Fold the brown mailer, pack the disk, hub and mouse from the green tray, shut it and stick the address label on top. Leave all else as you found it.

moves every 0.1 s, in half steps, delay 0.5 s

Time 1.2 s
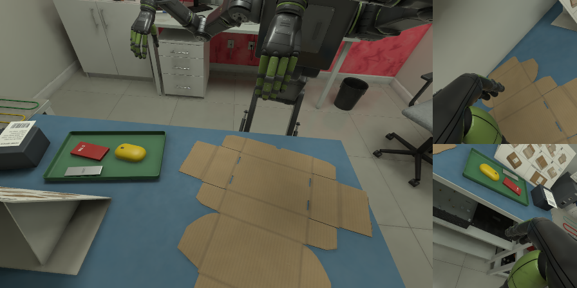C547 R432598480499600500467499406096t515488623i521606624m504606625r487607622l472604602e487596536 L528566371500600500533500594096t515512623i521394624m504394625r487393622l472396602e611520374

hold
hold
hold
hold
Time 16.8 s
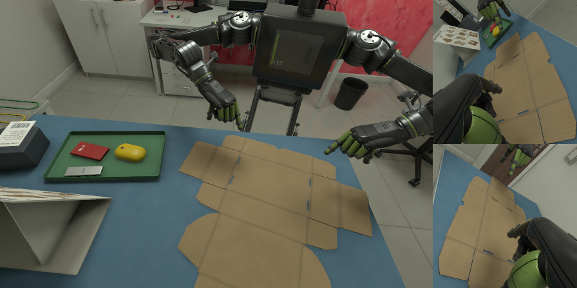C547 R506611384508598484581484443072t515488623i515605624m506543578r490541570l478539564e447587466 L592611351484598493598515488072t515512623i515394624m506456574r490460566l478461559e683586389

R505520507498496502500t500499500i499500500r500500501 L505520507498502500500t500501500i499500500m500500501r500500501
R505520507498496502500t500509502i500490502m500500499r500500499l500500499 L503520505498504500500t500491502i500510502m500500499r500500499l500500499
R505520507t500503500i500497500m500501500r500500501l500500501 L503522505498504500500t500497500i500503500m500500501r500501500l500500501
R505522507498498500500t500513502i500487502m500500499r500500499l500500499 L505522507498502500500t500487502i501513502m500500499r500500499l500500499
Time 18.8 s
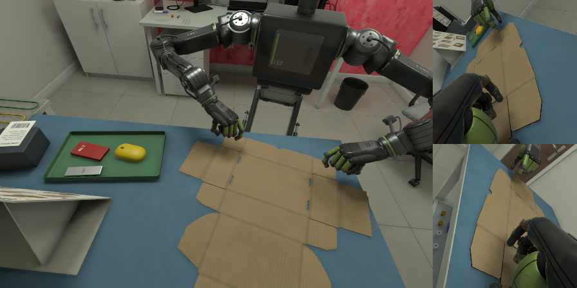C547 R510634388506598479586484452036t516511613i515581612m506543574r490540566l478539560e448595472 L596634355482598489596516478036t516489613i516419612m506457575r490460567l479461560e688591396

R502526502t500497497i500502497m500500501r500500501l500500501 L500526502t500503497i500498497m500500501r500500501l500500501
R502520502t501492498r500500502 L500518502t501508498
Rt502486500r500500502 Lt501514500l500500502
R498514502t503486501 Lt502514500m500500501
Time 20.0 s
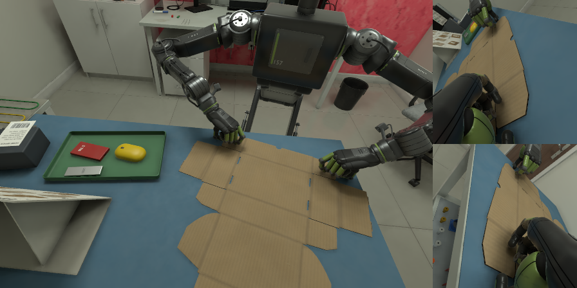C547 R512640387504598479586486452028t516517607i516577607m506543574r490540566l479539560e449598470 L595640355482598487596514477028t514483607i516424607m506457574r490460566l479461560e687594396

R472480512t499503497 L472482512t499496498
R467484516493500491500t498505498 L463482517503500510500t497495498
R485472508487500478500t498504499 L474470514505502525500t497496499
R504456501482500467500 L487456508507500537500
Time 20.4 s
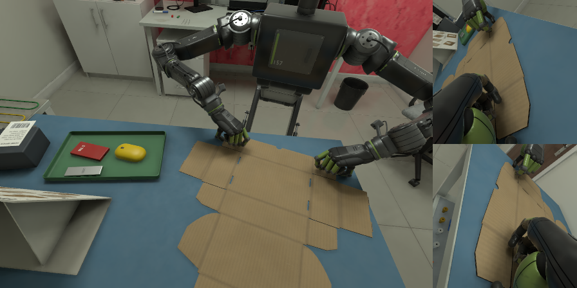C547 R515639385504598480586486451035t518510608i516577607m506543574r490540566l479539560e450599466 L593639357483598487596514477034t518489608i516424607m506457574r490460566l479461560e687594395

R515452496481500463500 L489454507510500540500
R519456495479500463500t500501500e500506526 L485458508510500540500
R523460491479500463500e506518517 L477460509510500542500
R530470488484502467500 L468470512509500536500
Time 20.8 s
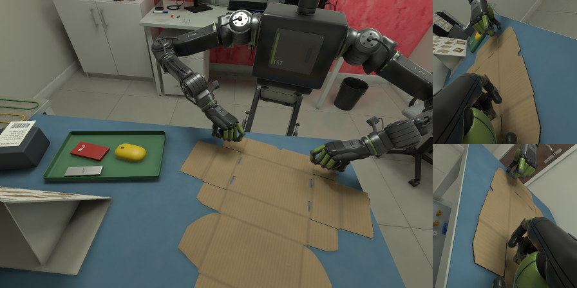C547 R510634386513595473584475453029t516516607i516577607m506543574r490540566l479539560e448596474 L586634360472595489594525477028t517484607i516424607m506457574r490460566l479461560e686594395

R541486484493500477500 L457486516511500522500
R549500479506500487500 L449500519513498506500
R554508475518506499500 L445508518514494490500
R554514475527512506500 L445514516517488478500
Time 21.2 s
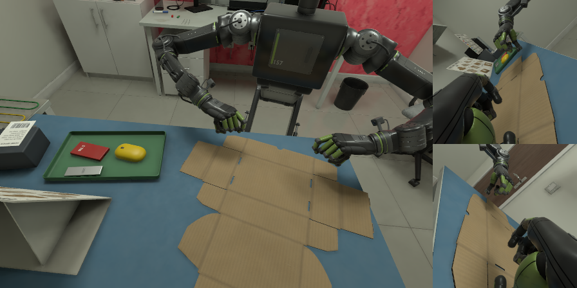C547 R514625385535585461575449458028t516517607i516577607m506543574r490540566l479539560e448597479 L583626361448585495584550480028t516483607i516424607m506457574r490460566l479461560e689595398

R548518479531516507500 L450520513520482475500
R539524481534520505500 L458524510522478475500e470472457
R531528482534524501500 L465528507523476477500
R525532483533526497500 L471532504525474481500
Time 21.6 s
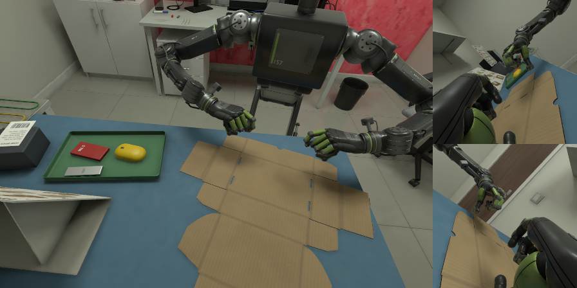C547 R525624380546580461567440456028t516517607i516577607m506543574r490540566l479539560e450602472 L571624365440580502579560488028t516483607i516424607m506457574r490460566l479461560e684601396

R518536486529528494500 L475536503526472486500
R511530492523524493500 L484530502521476491500
R505514497511514495500 L494514501511488495500
R502502500
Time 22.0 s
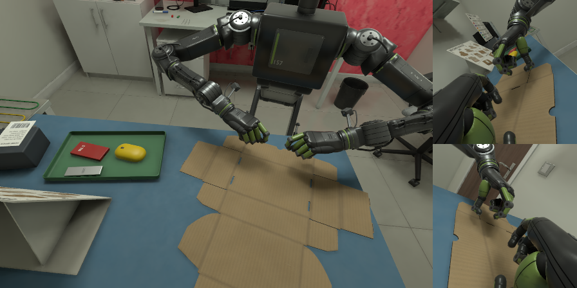C547 R534630375539589476560456433028t516517607i516577607m506543574r490540566l479539560e451598459 L562630367455589508589544509028t516483607i516424607m506457574r490460566l479461560e677596386

L502498502500498500500
hold
hold
hold
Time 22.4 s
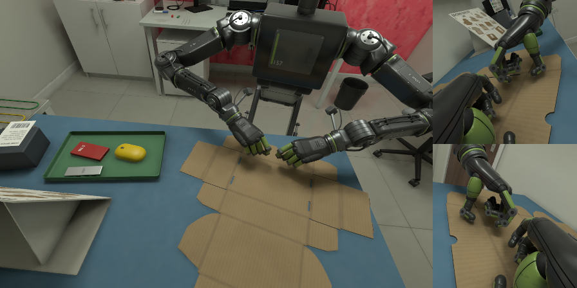C547 R537636373540590485547466418028t516517607i516577607m506543574r490540566l479539560e454602455 L558636368460590515589535529028t516483607i516424607m506457574r490460566l479461560e673597384

hold
R498498502
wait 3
R473464518490482517500 L531464494480518495500
R443434532479466533500 L563432485463534489500
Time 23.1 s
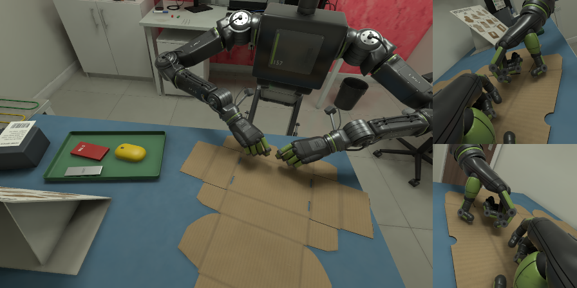C547 R537636373540590484546465418028t516517607i516577607m506543574r490540566l479539560e454603455 L558636368460590515589535530028t516483607i516424607m506457574r490460566l479461560e673597384

R420440535477462537500 L582438475459538488500
R407464529479466533500 L588462462463534489500
R400468504488474525500 L576466436475526488500
R400464476497482518500 L557464413486518488500
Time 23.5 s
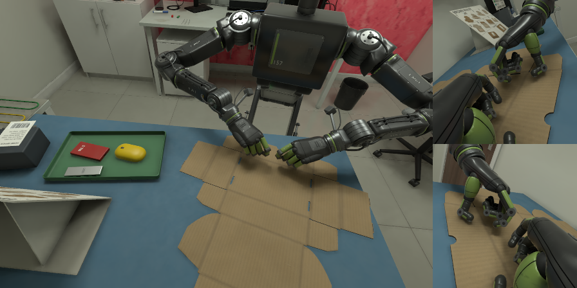C547 R534633374536592484552466422028t516517607i516577607m506543574r490540566l479539560e453599456 L561634367462592512591535523028t516483607i516424607m506457574r490460566l479461560e675595384

R411482443500486516500 L527482399490514488500
R422506420500488516500e515500439 L504506389490512488500e440502451
R434524410502488514500 L488522389490512488500
R443530407500490514500 L481528390490510488500
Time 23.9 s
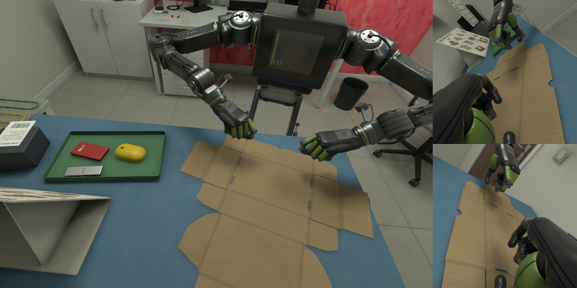C547 R514624379518596477576471441028t516517607i516577607m506543574r490540566l479539560e447589466 L579624357471596495596529492028t516483607i516424607m506457574r490460566l479461560e682588389

R451538404499494510500 L475536395493506491500
R457540405499498506500 L468540400
R464548414 L468548413
R472552427 L472554427
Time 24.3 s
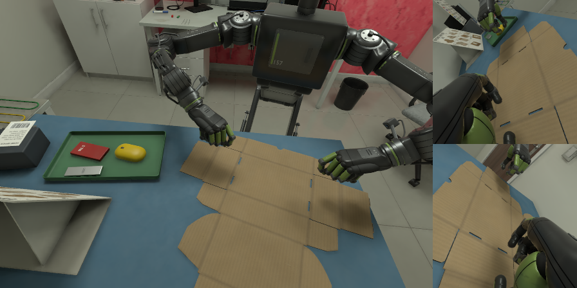C547 R496624364510597479584480449028t516517607i516577607m506543574r490540566l479539560e450589455 L581624334478597491596520481028t516483607i516424607m506457574r490460566l479461560e670589379

R482550453 L482550453
R494540483e521506477 L492540483
R500524500e507504495 L500524500
L501520504
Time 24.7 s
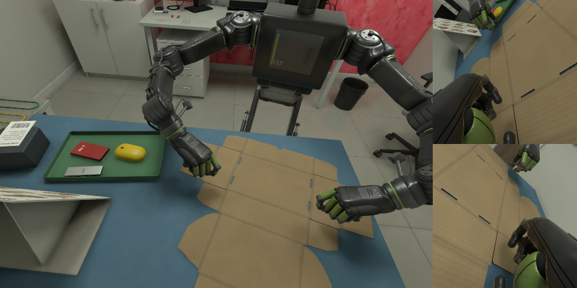C547 R487632345507598480586484452028t516517607i516577607m506543574r490540566l479539560e458592440 L575632314481598489596516477028t516483607i516424607m506457574r490460566l479461560e654591372

Rt502498500
hold
Rt502497501 Lt502502500
R502506502t502497501 L499510504t502502501
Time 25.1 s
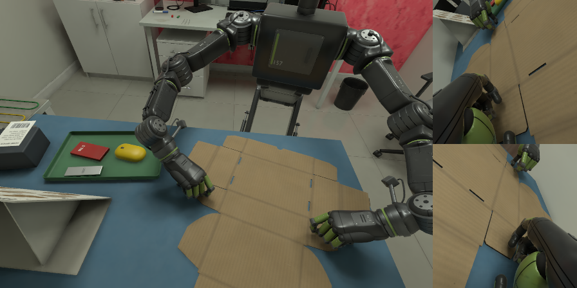C547 R484640337506597479586484452026t515519606i516577607m506543574r490540566l479539560e466594429 L572640305481597488596516478027t515482606i516424607m506457574r490460566l479461560e638593368

R501492504 L499498504
R506484503t503498501 L504488501
R516478502t501499500 L510482497500502502500t502502500
R526484502t499501500 L517486496t500501500
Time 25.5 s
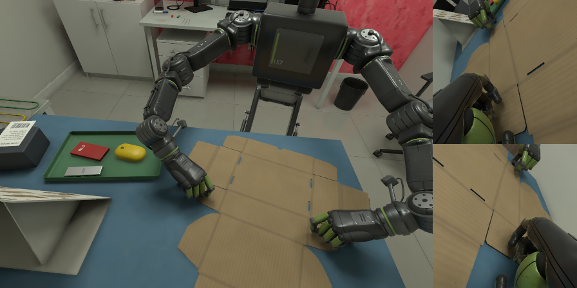C547 R484640337506598479586485452026t515519606i516577607m506543574r490540566l479539560e467594429 L572640305482598488596515478026t515482606i516424607m506457574r490460566l479461560e637593368

R530494500 L521498495t499499499
R524510499 L517512494
R512524500 L506520499t499499500
R504522501 L500518502
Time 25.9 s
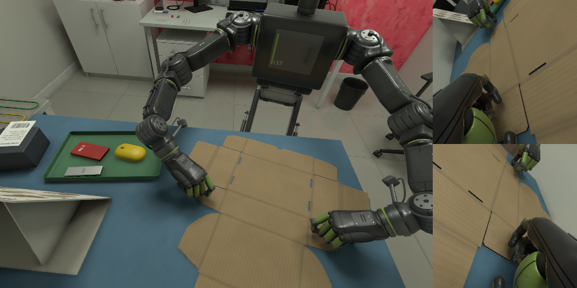C547 R485638336506598479586484452029t518516607i516577607m506543574r490540566l479539560e466593429 L573638305482598489596515477028t517484607i516424607m506457574r490460566l479461560e638592368

R500508502
hold
Rt501499500 Lt501501500
hold
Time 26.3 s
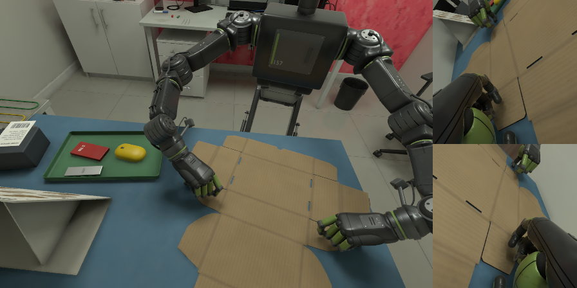C547 R490640336506598479586484452028t516517606i516577607m506543574r490540566l479539560e467594429 L576640303481597489596516477027t516482606i516424607m506457574r490460566l479461560e637593368

R506508499500502500500 L493508503500500498500e496496497
R515506496502502502500 L485506506
R521506495501500504500 L479504509500500498500
R523504495502498502500 L477504509499500496500t501501500
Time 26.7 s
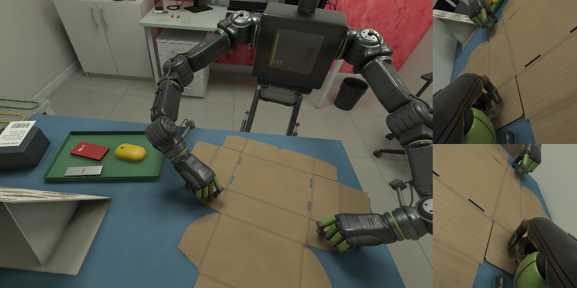C547 R490640336506598479586485452027t516518606i516577607m506543574r490540566l479539560e467595429 L576640303481598488596516477027t516482606i516424607m506457574r490460566l479461560e637593368

R517504496502500502500t502499500 L485502508
R510504499500500500500 L491502507
hold
hold
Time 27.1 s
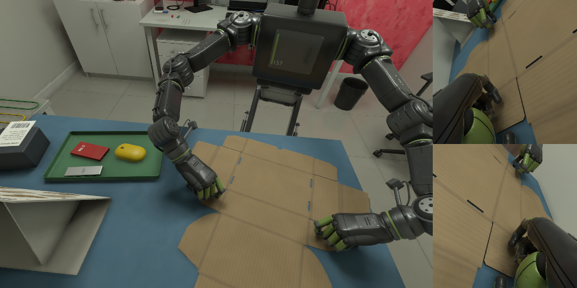C547 R492640335503598480586487451028t515517606i516577607m506543574r490540566l479539560e468594428 L574640304483598488596514477027t516483606i516424607m506457574r490460566l479461560e636592367

R508496503493500491500t501502499 L495494505503500510500
R506488503488500484500 L497486504503500521500t500498499
R506478501488500482500 L497476504503500523500t500497499
R508470501488500482500t501503499 L495470507503500519500
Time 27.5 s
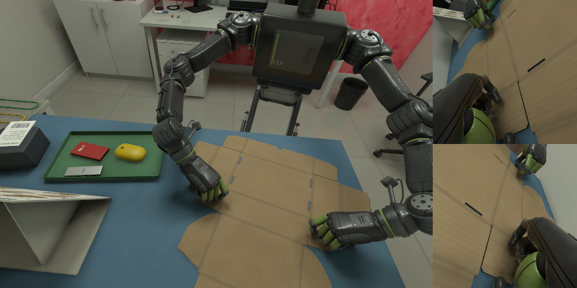C547 R493640335502598480586488451029t516516607i516577607m506543574r490540566l479539560e468594427 L572640304485598487597512477029t516485607i516424607m506457574r490460566l479461560e636591367

R508476501 L493478507502500512500
L493490507t501496498
hold
Rt501503498 Lt501496498
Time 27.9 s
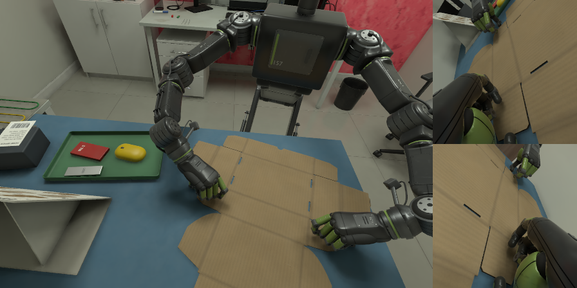C547 R493638334510596475585478452029t516516607i516577607m506543574r490540566l479539560e467596430 L572638304475596489595522477029t516485607i516424607m506457574r490460566l479461560e638593368

R508496501498500498500 L489498507
R497496506499500496500t500504498 L480498511500500502500
R487496508499500494500e497498506 L467496516501500504500
R480496509497500493500 L463498519501500506500
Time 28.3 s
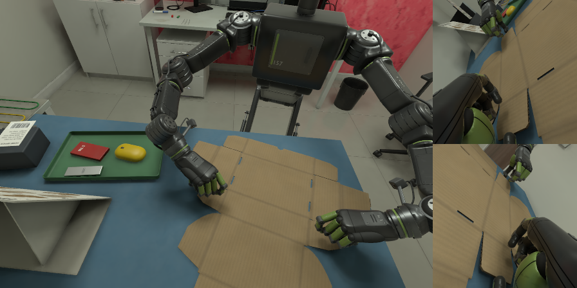C547 R493636335514595472584474453029t517516607i516577607m506543574r490540566l479539560e466597431 L573635304470595489594527477028t516484607i516424607m506457574r490460566l479461560e639593368

R482490510495500493500 L461492519503502508500
R501468504490500482500 L463470517505502521500t501496498
R521444495482500469500 L465444517507500535500
R538442491479500463500 L461442521510500542500
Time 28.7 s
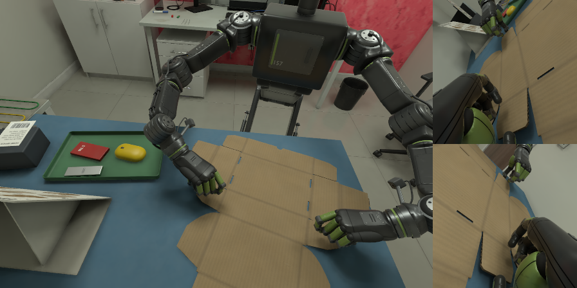C547 R492635335515595471584472453028t517517606i516577607m506543574r490540566l479539560e465597432 L571636305469595489593528478028t516483607i516424607m506457574r490460566l479461560e639593368

R542456488481500463500 L456456522512500540500
R547476482488498468500t501500500 L452480521512502530500t502501500
R547486480495500477500t500498501e521514483 L451488519511500520500t500503501e478512501
R555498480509504491500t500497501 L447500521514496500500
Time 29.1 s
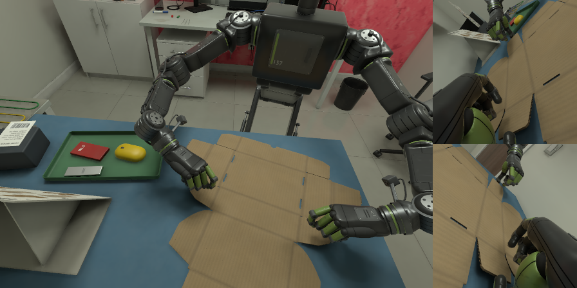C547 R489628336527589464579458455027t516518606i516577607m506543574r490540566l479539560e463598435 L565628307456589492588542479026t515482606i516424607m506457574r490460566l479461560e640595369

R556508478522510501500 L445508520516490484500t499503501
R552516477529516506500 L447516519518484476500
R544522478533520507500 L454522514520480475500
R535526479534522503500 L458526508524476475500
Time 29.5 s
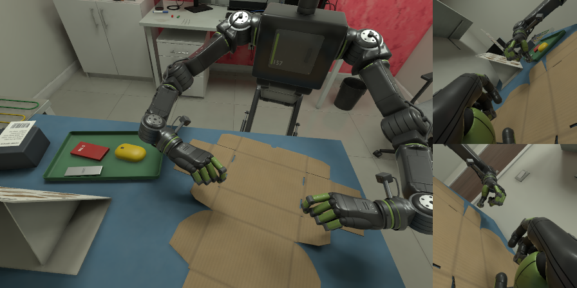C547 R500622332546577457567438460026t516519606i516577607m506543574r490540566l479539560e467603434 L554622311437578500576562483025t517480605i516424607m506457574r490460566l479461560e637600370

R529530482533524499500 L465532505525474477500
R520536485531528494500 L475536503525472483500
R516536488527528492500 L482534501524474489500
R509520493515518494500 L492520503515484494500
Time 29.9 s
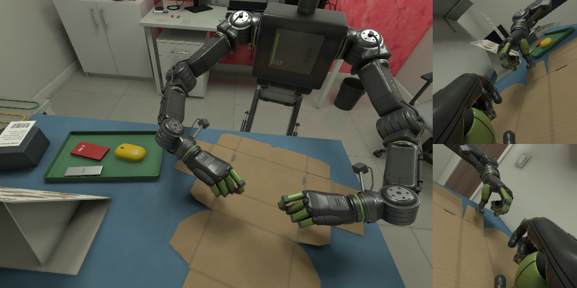C547 R510626327540586470563450441028t517517606i516577607m506543574r490540566l479539560e470599428 L543626315450586506586551499027t516483606i516424607m506457574r490460566l479461560e632598369

R504504499504506499500 L497506504
L500498502500498500500
hold
hold
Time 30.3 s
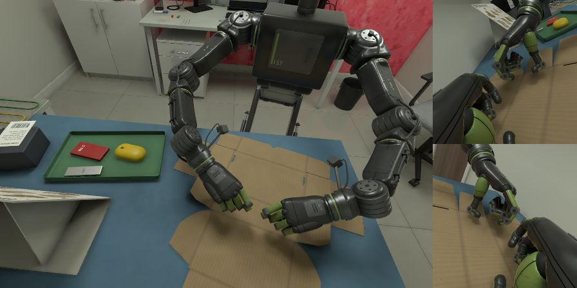C547 R515634323540590483548464420028t517517606i516577607m506543574r490540566l479539560e473597424 L537635315459590514590536525027t516483606i516424607m506457574r490460566l479461560e628597369

R469468518490488511500e480482511 L535468493486512498500
R439444534481476521500e462472525 L572444480472526498500
R417450545476472525500e459480535 L593450473466530499500e541472494
R412478548476470525500e464494537 L599476474466530497500e536482499
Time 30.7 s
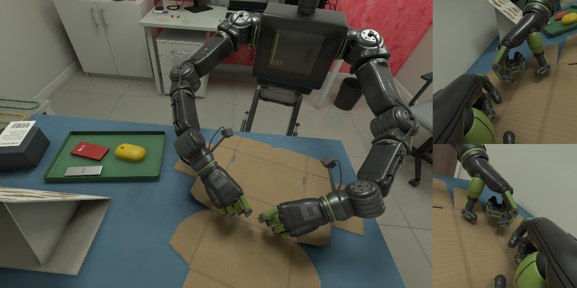C547 R516635323540590484545465418028t517517606i516577607m506543574r490540566l479539560e474597423 L536636316460590515589535529027t516483606i516424607m506457574r490460566l479461560e628597369

R406492549476470525500e468500538 L605490471466528497500e532488501
R411504546479474521500e475504533 L599500472468528497500
R435538533484482516500e489518523 L574536480478520499500
R471568518491488509500 L535568493488512498500
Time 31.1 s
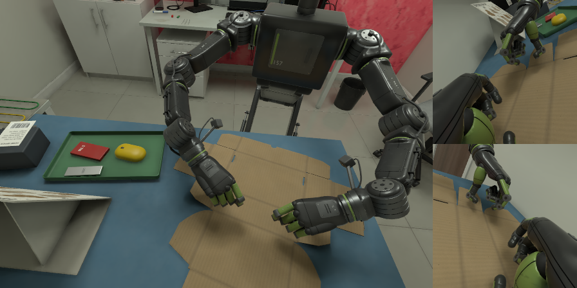C547 R504627329531593478560463429028t517517606i516577607m506543574r490540566l479539560e467593429 L549628311462592506592537509027t516483606i516424607m506457574r490460566l479461560e635593368

R517554496497494506500 L487556508494506499500
R551516481498498500500 L449516521498502502500
R553470483492498485500 L452470523504502515500
R538440491486496472500 L467440520510504530500
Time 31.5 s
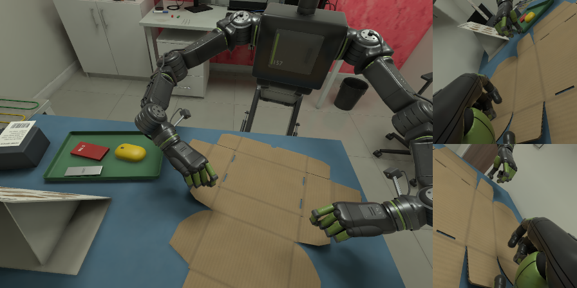C547 R486630338521593468578465448028t517517606i516577607m506543574r490540566l479539560e461595437 L569630305463593491592535484027t516483606i516424607m506457574r490460566l479461560e641593368

R534434491485496465500 L467436518513504536500
R542446486489496466500t499500500e518512484 L456448522513504534500
R551468479499502476500e519504479 L449468521516498518500
R556486474510508489500 L442486522516494500500
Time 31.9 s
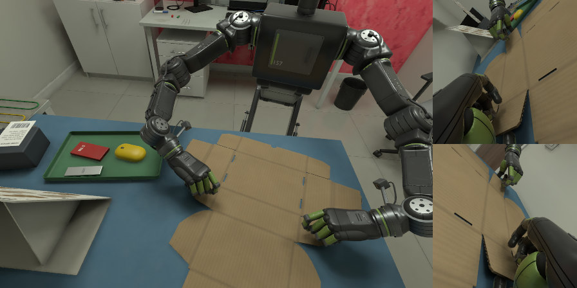C547 R493635335524591465578461452028t517517606i516577607m506543574r490540566l479539560e464600435 L562635307459591492590539480027t516483606i516424607m506457574r490460566l479461560e638597369

R556502474522514499500 L443502520518486484500t501499500e484488496
R550516475534520505500 L447516515520480475500
R539528479536524503500 L456526510524476475500
R531534480535526499500 L462534509525474477500
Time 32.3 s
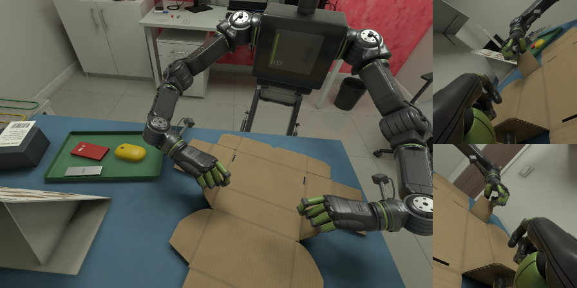C547 R502624331544580460568441456028t516517607i516577607m506543574r490540566l479539560e467602432 L553624311440580501579559484028t516483607i516424607m506457574r490460566l479461560e635599370

R523538483533528495500t501501500 L473540504527470482500
R516536486529528492500 L480538501526470488500
R509524495517518494500 L490524501517482492500
R504506501
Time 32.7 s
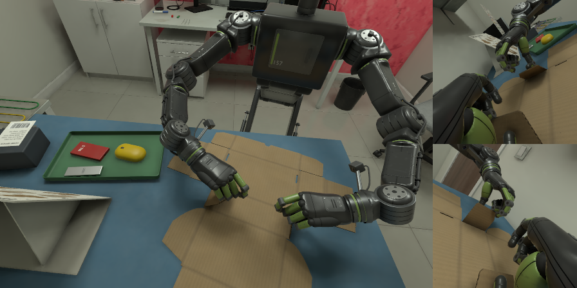C547 R512626326540587471562451439028t516517607i516577607m506543574r490540566l479539560e470599428 L543627314451587507587549501027t516482607i516424607m506457574r490460566l479461560e632597369

Lt499501500
Rt500499500
hold
R489490508495494505500 L506484501492506499500t500501500
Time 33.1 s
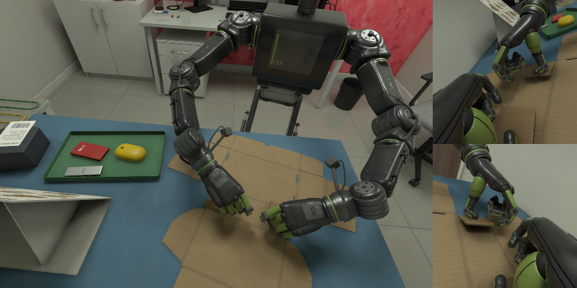C547 R516635323540590484545465418027t516518606i516577607m506543574r490540566l479539560e474596423 L537636315460590516590534528026t517482606i516424607m506457574r490460566l479461560e628596368

R454462526487480520500e473476516 L520452501475522494500
R421442541479468531500t500499500e458460528 L542432500461534490500t500501500
R407450555477464533500 L573446498459534488500
R409462568482466530500 L596464504467530489500e568474502
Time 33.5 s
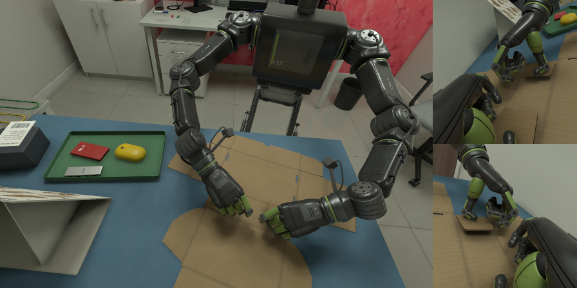C547 R516635323540590484545466418027t516518606i516577607m506543574r490540566l479539560e474596423 L537635315461590516590534528027t516482606i516424607m506457574r490460566l479461560e627596368

R425460584490476525500 L606466519479522489500e586474508
R449462600497484518500 L601470543488516488500
R478482614502486516500 L587490571492514489500
R501506621502486514500 L574512591492512489500
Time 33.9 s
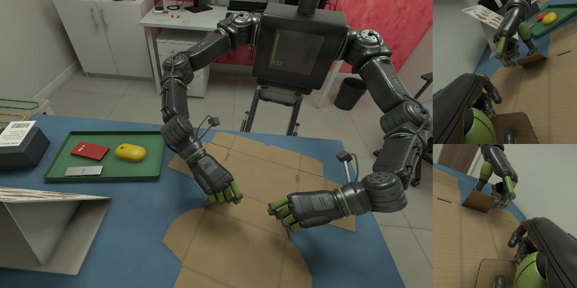C547 R501626330525594479566467433028t516517606i516577607m506543574r490540566l479539560e465590429 L546625314468595501595532501028t516483607i516424607m506457574r490460566l479461560e635590367

R519524622502486514500e463492592 L564526600493512489500e592500546
R527532619502488512500e471490591 L556534603495510491500e584498548
R534538616e479496590 L548540604e578502551
R537548610e486500587 L544548601500502498500e571504555
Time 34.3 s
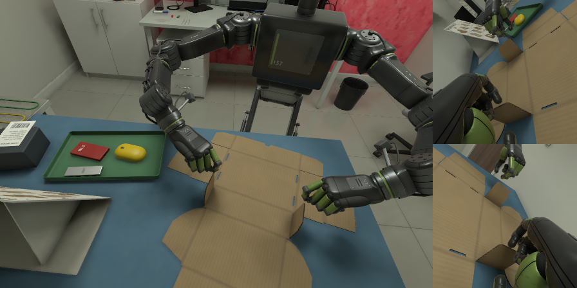C547 R489620347514596477579475444028t516517606i516577607m506543574r490540566l479539560e456586441 L566620320475596492596524486028t516483607i516424607m506457574r490460566l479461560e650586369

R537558596500498500500 L537558592e557506551
R530560573 L526560570
R515550536 L513550534
R505534511 L505534509
